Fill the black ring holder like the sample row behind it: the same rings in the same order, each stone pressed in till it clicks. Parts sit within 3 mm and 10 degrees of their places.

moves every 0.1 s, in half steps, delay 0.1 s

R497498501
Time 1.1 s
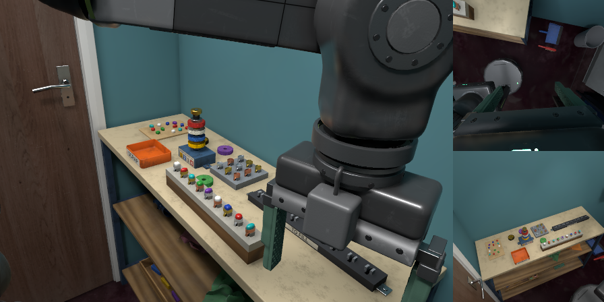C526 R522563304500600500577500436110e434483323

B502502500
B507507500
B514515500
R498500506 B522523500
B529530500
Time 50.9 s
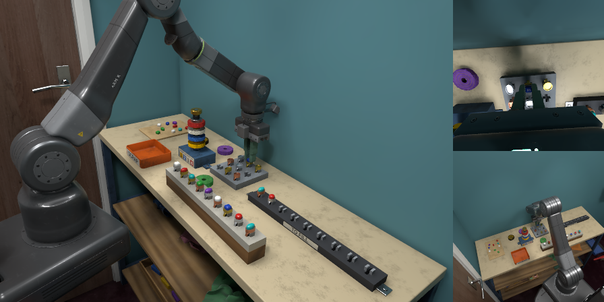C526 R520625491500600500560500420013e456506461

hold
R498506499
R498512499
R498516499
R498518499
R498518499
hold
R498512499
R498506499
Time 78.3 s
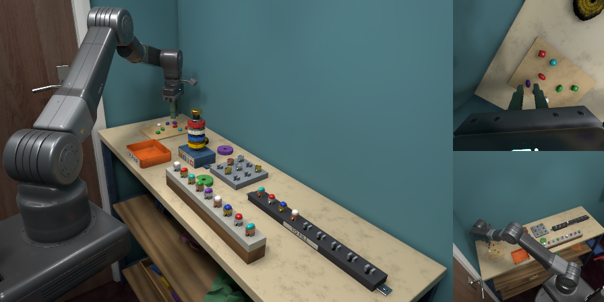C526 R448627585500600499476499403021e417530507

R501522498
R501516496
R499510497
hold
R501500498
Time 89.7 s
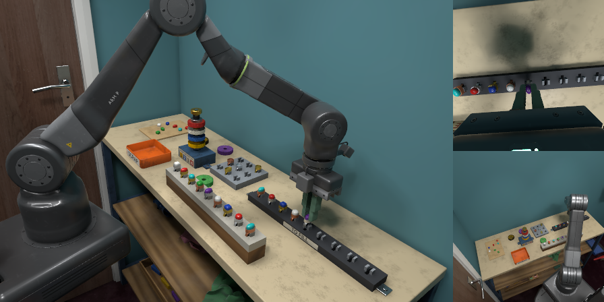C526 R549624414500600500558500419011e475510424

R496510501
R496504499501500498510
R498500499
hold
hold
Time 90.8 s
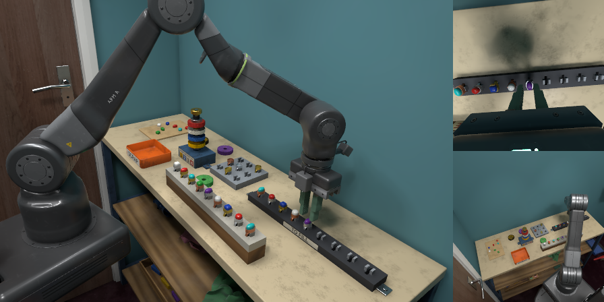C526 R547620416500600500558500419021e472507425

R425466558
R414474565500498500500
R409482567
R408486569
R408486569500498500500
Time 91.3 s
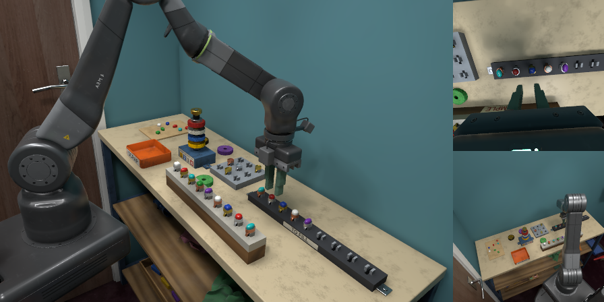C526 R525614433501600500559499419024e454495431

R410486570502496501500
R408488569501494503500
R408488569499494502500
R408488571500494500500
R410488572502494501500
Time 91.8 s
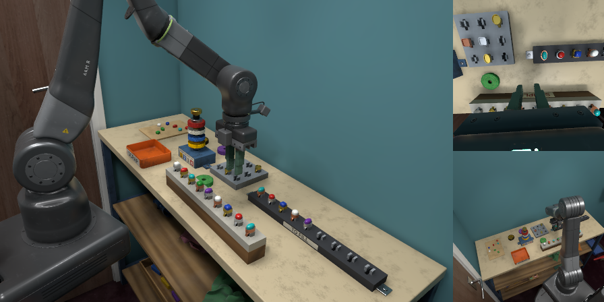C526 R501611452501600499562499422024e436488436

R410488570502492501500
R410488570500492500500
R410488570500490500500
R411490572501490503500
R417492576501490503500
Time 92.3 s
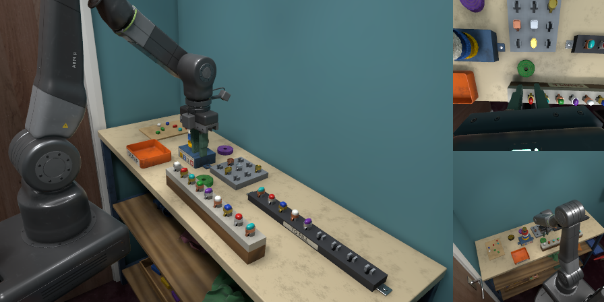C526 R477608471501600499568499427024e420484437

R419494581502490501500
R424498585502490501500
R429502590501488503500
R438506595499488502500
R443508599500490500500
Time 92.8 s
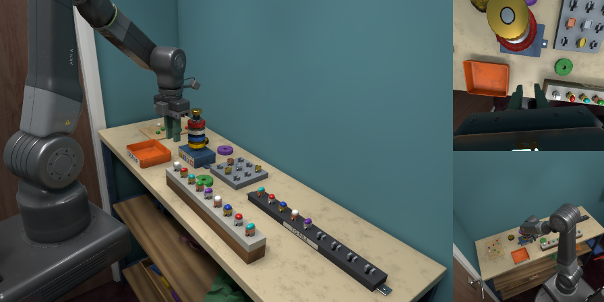C526 R457608494500600499575499434024e414485444

R450512604502490501500
R457514606502490501500
R463518608502492501500
R467520609502494501500
R471520608501494503500
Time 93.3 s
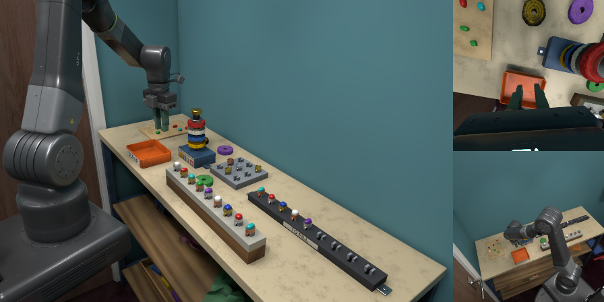C526 R445613522501600499580499440024e412491463

R472522606502494501500
R472524606502496501500
R471524604502496501500
R474526594
R479526579502498501500
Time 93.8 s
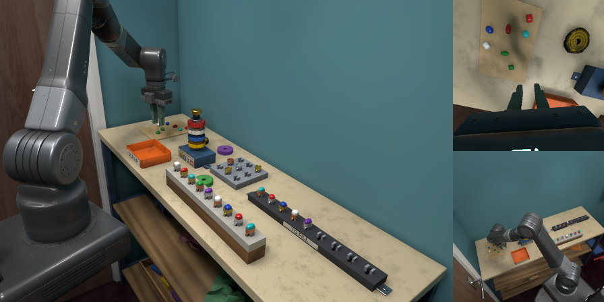C526 R438619550500600499583499444024e411503483

R485522554
R492518531
R496510513
R499506504
R501502498500498500500
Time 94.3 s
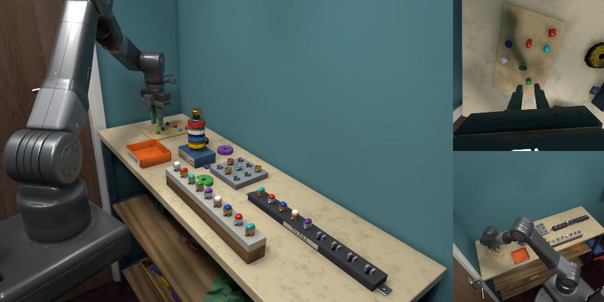C526 R435624559500600500583500444024e410509490

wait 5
R501498496
hold
hold
hold
R501508496500504500500
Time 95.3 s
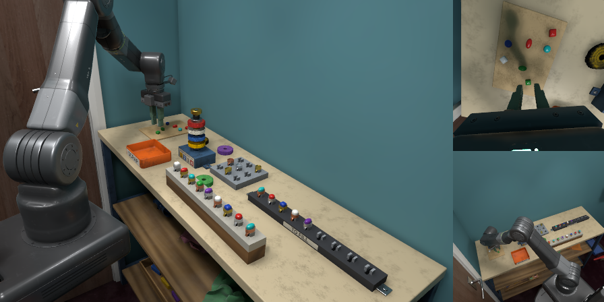C526 R435624558500600500583500445024e410509490

R501520496500506500500
R501526496
R499524497
R499520497
R499516497
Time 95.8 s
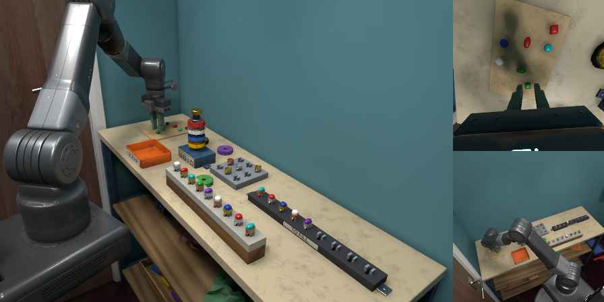C526 R435630558500600499582500443024e410512492

R501510498
R501504498
R501500498
R501500498502500501477
hold
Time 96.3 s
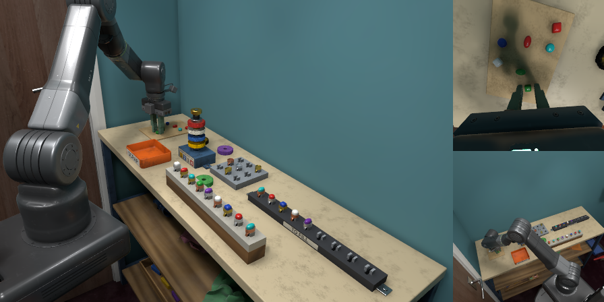C526 R435632558500600500582500443024e410512493

hold
hold
hold
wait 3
R499480496
R504460495
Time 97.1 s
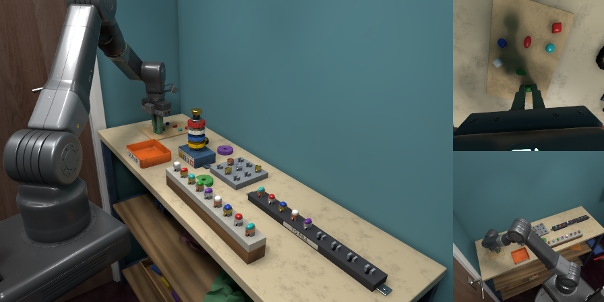C526 R435631558500600500582500443013e410512492

R523444488
R549440480
R577450470500502500500
R596466462
R605480456498504499500
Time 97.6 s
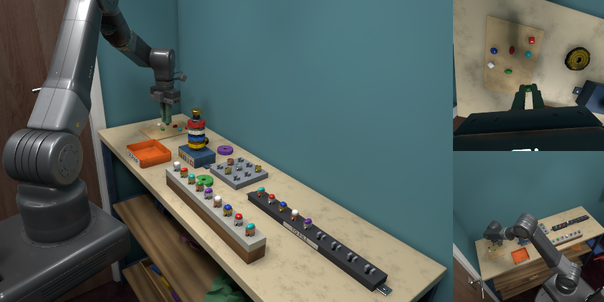C526 R450619553500600500581500442013e417506485

R607486457501506498500
R607492455501508498500
R606494452500510500500
R602496445500512500500
R596496437501514498500
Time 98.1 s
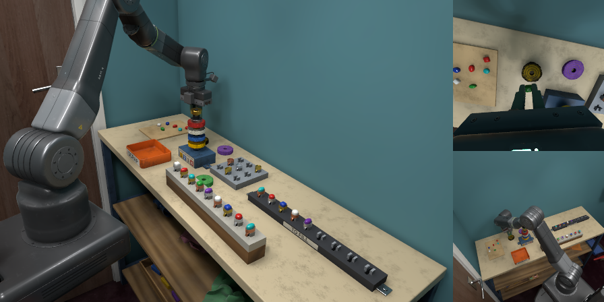C526 R479617540499600500577501436013e431506480

R589496428499516497500
R581496419498516499500
R566496408500514500500
R552496399500514500500
R535498392500512500500
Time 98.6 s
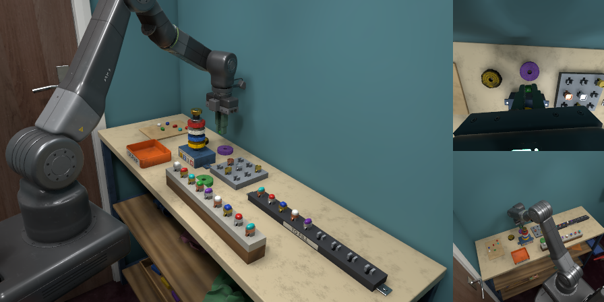C526 R499616518500600500567500426013e441503469

R526502388498512499500
R519510397498510499500
R515518414500508500500
R510524444
R503522472499502497500
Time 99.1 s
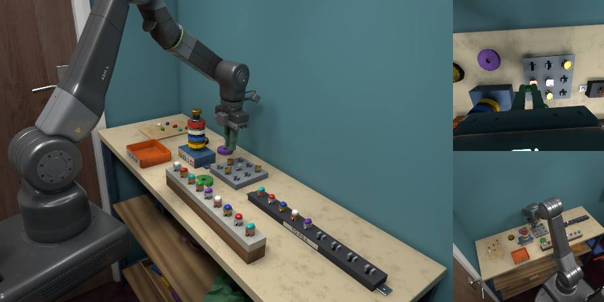C526 R504619494500600501561501421013e445499459

R499516489498502499500
R499508497
R499504497
hold
R498498499
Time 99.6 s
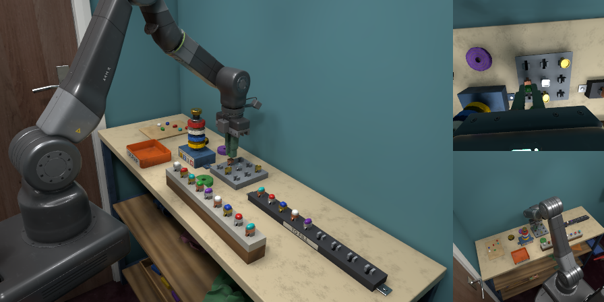C526 R505622493500600500560500420013e446500460

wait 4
R497500501
hold
hold
R498498499
hold
R498504499
R498512499
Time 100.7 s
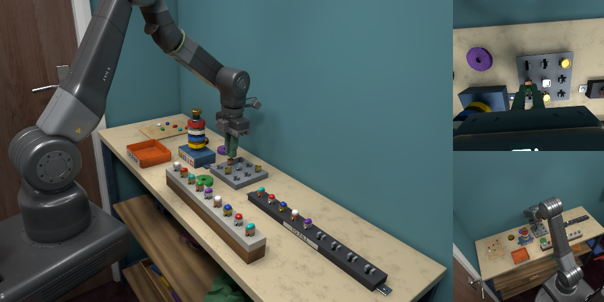C526 R504622493500600500560500420013e446500460

R499516497
R499512497
hold
R498500499
R498500499
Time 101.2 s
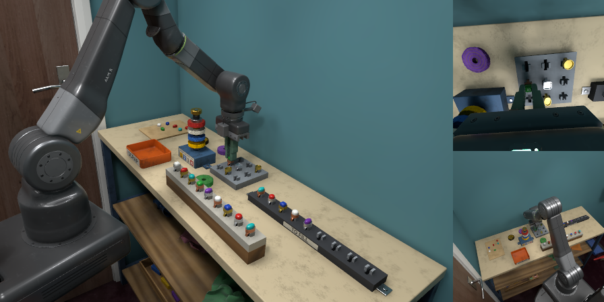C526 R504625493500600500560500420013e447501461

hold
R498500499
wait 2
R498504499
R498510499
R498514499
R498516499
R498516499
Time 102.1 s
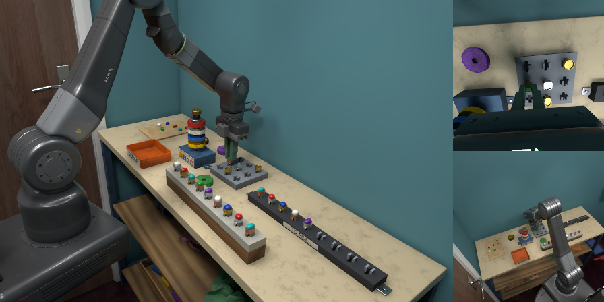C526 R504626493500600500560500420013e447502461

R498516499500500500500
R498510499
R498504499
R498498499
R498490499
R498482499
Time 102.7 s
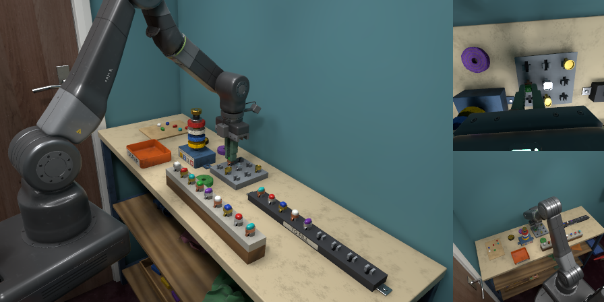C526 R504626493500600500560500420013e447501461

R499476497
R499476497
R498478499
R498486499
hold
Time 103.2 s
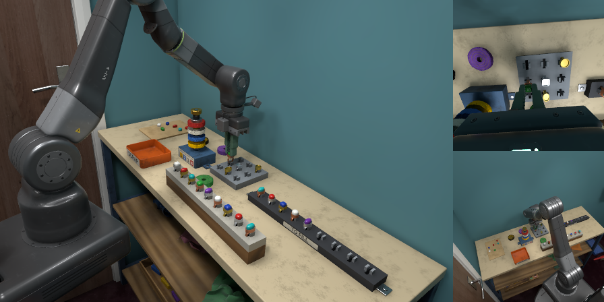C526 R504620493500600500560500420013e445499459

hold
R498482499
R502466494
R513454473
R527456448
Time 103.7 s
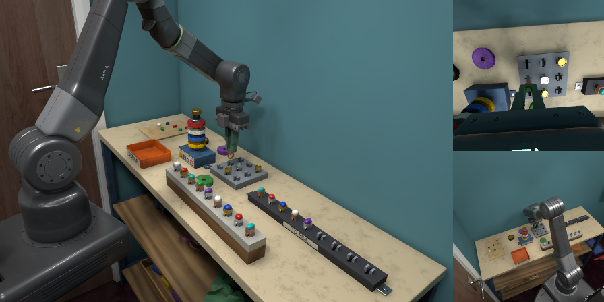C526 R505616492500600500560500420013e443497456

R542466423
R550480409
R554490404
R555494402
R553498402
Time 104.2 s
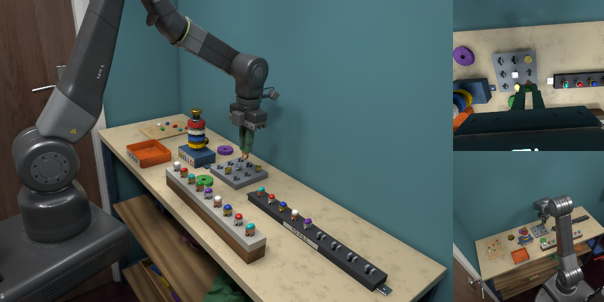C526 R518609470500600500560500420013e448495445

R553500402
R552500403498502499500
R554500404
R554502404
R553500402
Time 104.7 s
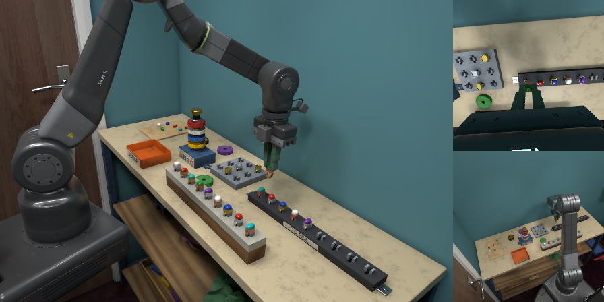C526 R534610442500600500559500420013e458499435

R552500403501502498500
R552502403
R552508403
R551512407498502499500
R545522418
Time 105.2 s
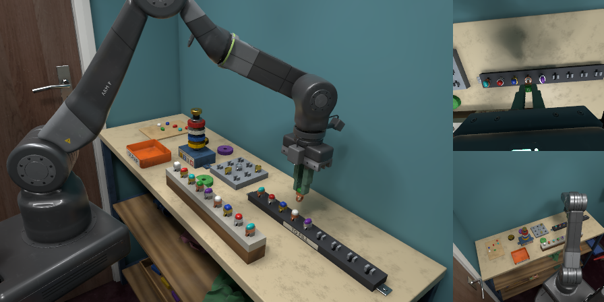C526 R548611418500600500559500419013e470506424

R536528434
R522528457
R509522480
R502514492
R498506499
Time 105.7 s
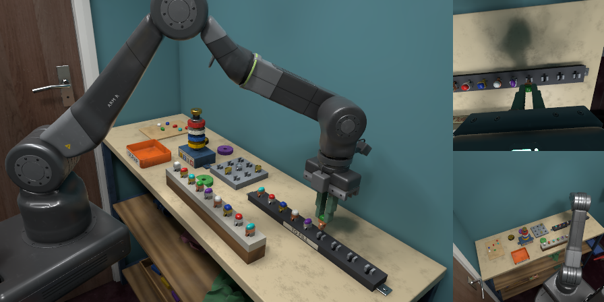C526 R555618405500600500558500419013e477512419

R498502499
hold
hold
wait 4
R497500501
R497504501
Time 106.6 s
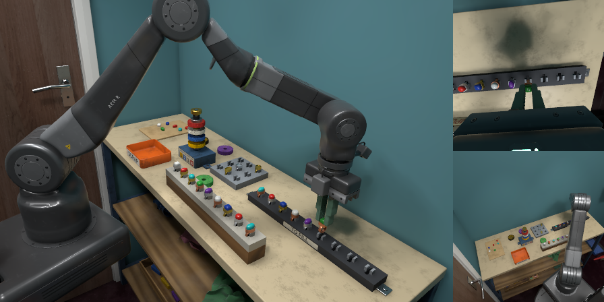C526 R555619405500600500558500419013e477512419

R497508501
R496510499
R496514499
R498518499
R497518501
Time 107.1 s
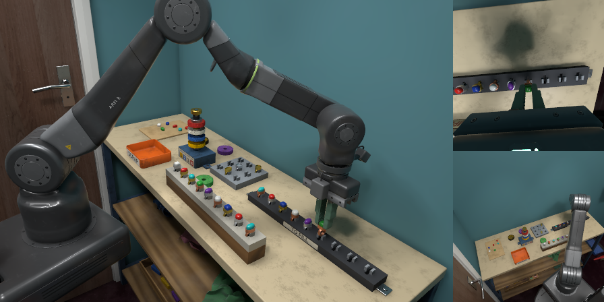C526 R555622405500600500558500419013e478513419

R497516501
R498510499
R498504499500500500510
hold
hold
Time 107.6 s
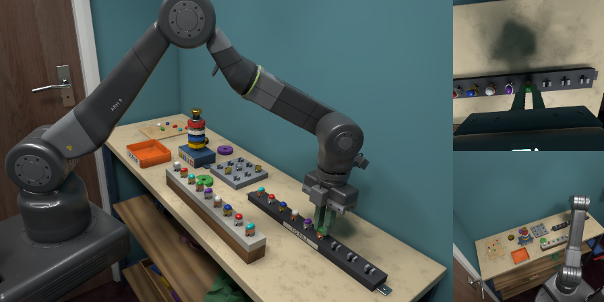C526 R555626405500600500558500419013e480515420

hold
hold
hold
R496482501
R494466506
R480452529
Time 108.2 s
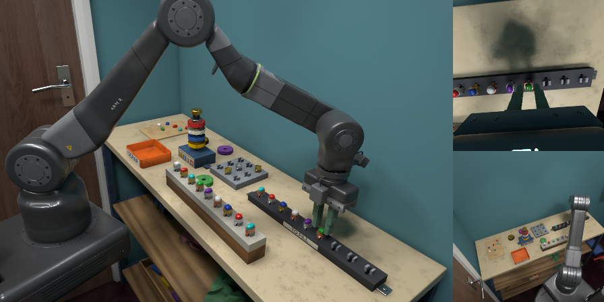C526 R554621407500600500558500419023e478513420

R464448553
R451448574
R445454585
R443460591
R443462593
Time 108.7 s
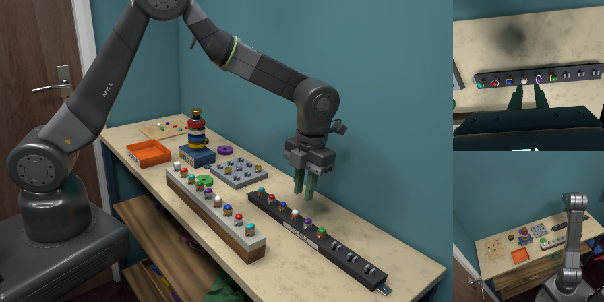C526 R543610425500600499558499419023e464502428

R441464592
R441464592
R441466592
R443466593
R443466593
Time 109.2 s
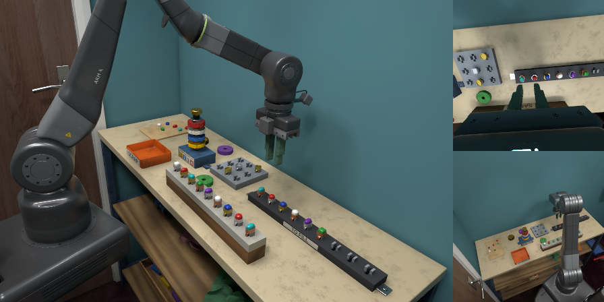C526 R528601450500600499558499419023e449494437

R441464592
R441464590
R441466590
R441466592
R441466592
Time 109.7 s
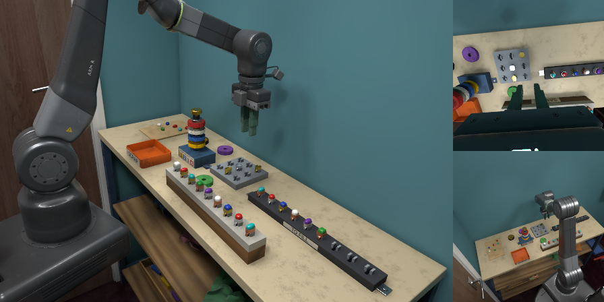C526 R512592475500600499558499419023e437490443

R443470593
R442474595
R440482594
R440492594
R440502594
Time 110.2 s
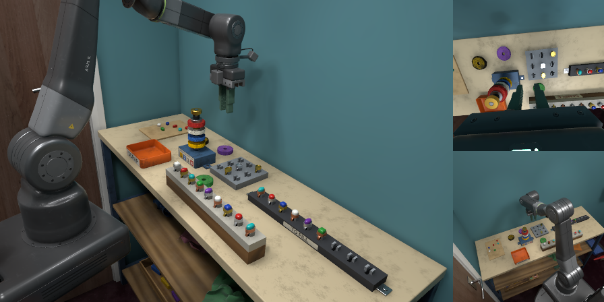C526 R495587504500600499558499419023e429490450

R440510594
R440520594
R443530593
R444540589
R447546586
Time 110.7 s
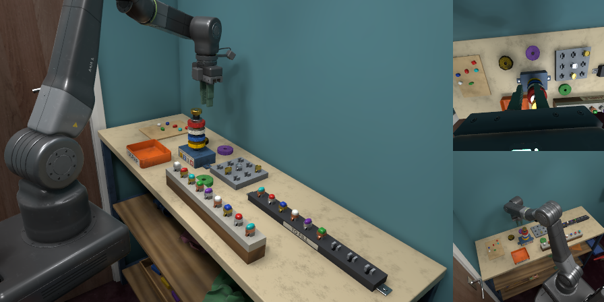C526 R481593526500600499558499419023e427494463

R448550584
R448552582
R448554582
R448556582
R449556580
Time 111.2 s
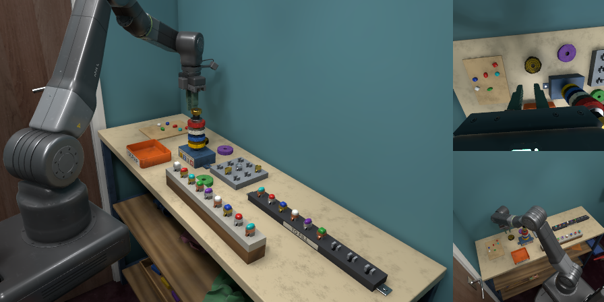C526 R467608549500600499558499419023e424504481

R449556578
R456554570
R462550559
R475538538
R487526521
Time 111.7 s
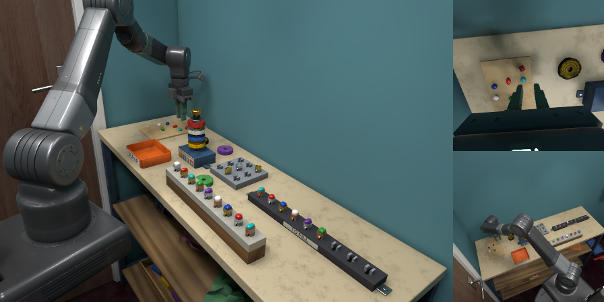C526 R456622567500600499558499419023e421516495

R496514507
R497508501
hold
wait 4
R501498496
hold
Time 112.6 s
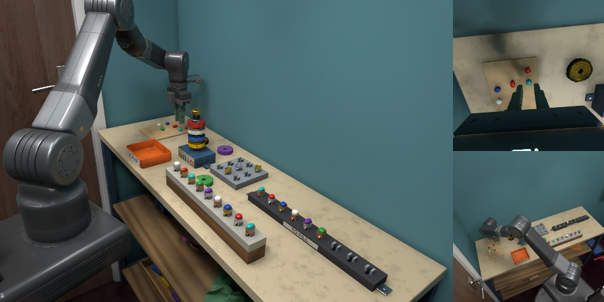C526 R456624568500600499558500419023e421518496

R501498496
hold
hold
R499508496
R499520496
R499526497
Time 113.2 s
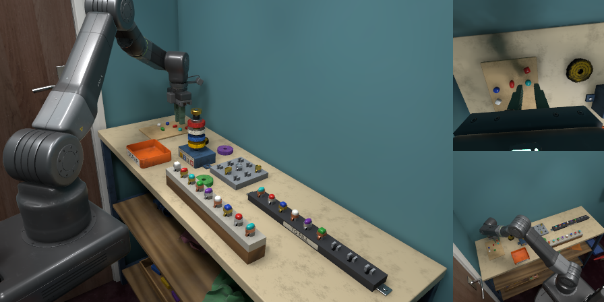C526 R456626567500600499558500419023e421519497

R501526498
R501522498
R501516498
R501508498
R499504497
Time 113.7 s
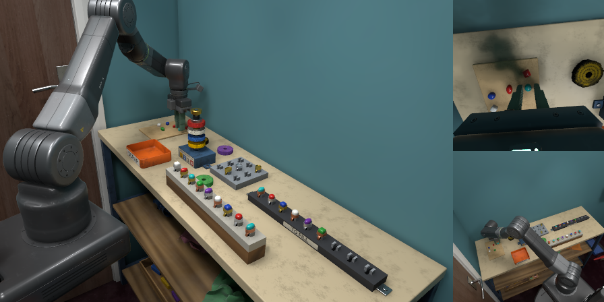C526 R456632568500600499558500419023e421521499

hold
hold
R501498498500500500477
hold
hold
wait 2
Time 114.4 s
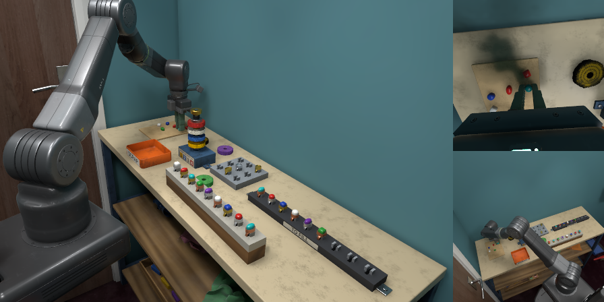C526 R456632568500600499558499419014e421521499

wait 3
R501482498
R504464495
R514444482
R530436466
R549446445
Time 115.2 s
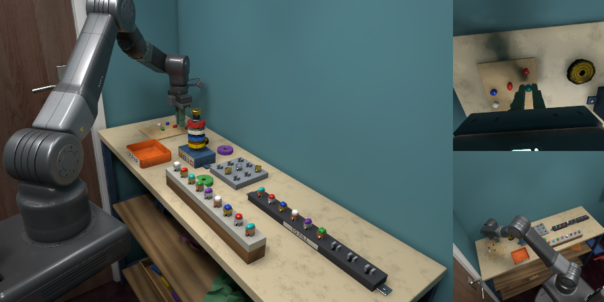C526 R458624565500600500558500419014e422515494

R566466427500500500500
R575480419
R576488415
R576494415
R573496417
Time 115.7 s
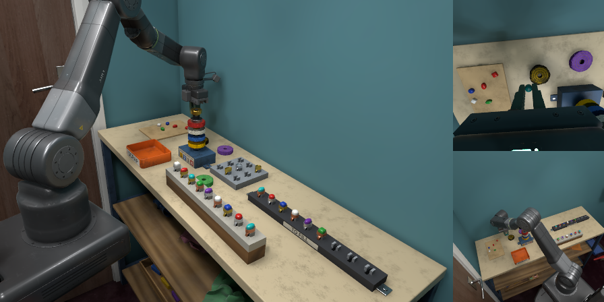C526 R476617546500600500558500419014e431507482

R571496416
R570496413500498500500
R570494413
R568496413
R567496410
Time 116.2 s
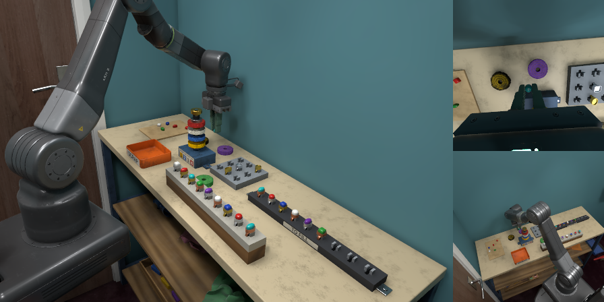C526 R495616523499600500559501419014e440504471

R567496410
R565496410499498497500
R563498409
R563500409
R560504412
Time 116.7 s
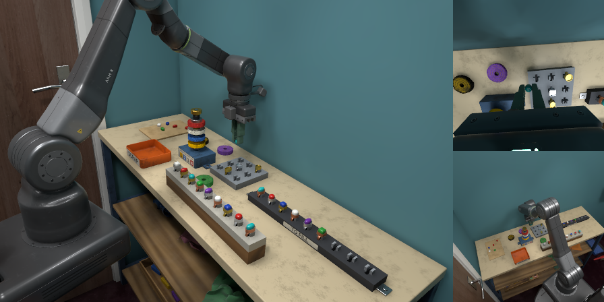C526 R513616499500600500560500420014e449502460

R553514420
R544520434
R528522459500498500500
R513518479
R503512490
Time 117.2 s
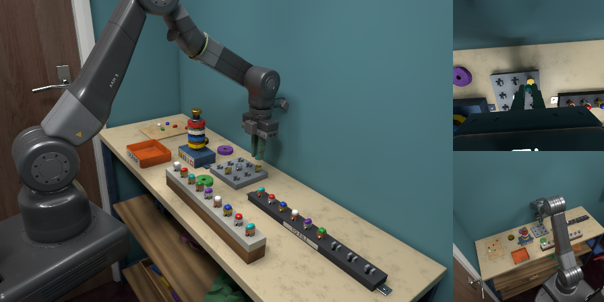C526 R525620483500600500560500420014e457505456

R499508497
hold
hold
hold
hold
hold
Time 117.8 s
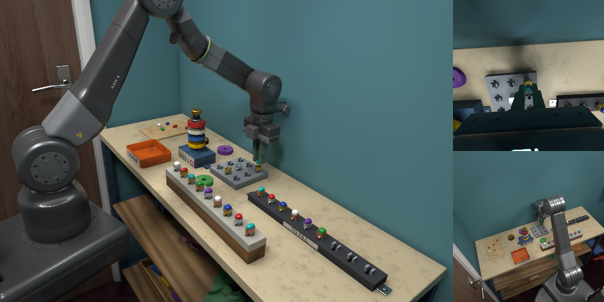C526 R526622482500600500560500420014e458505456

R497498501
R495498503
hold
R498498499
hold
R498500499
